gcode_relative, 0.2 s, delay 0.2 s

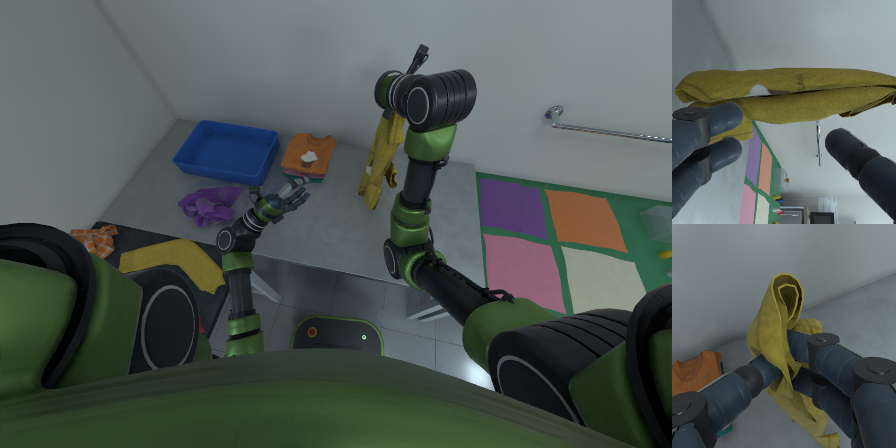R 620 -96 430, 73 -20 -65, -38 -91 -15, 0, tips 0 -8 146, 12 5 147, -12 6 147. L 484 131 253, 74 -66 -12, -5 -23 97, 50, tips 0 34 145, 12 -33 147, -12 -33 146. Base. Head 5 62. Camera 97 6 784, 47 4 -88, 9 -100 0

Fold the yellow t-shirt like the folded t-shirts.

T1 G91 G1 X2.1 Y-2.5 Z0.8 A0.8 B0.5 C-5.8 S0.0
T2 G91 G1 X-0.5 Y-6.5 Z3.0 A0.0 B-0.3 C0.6 S49.7
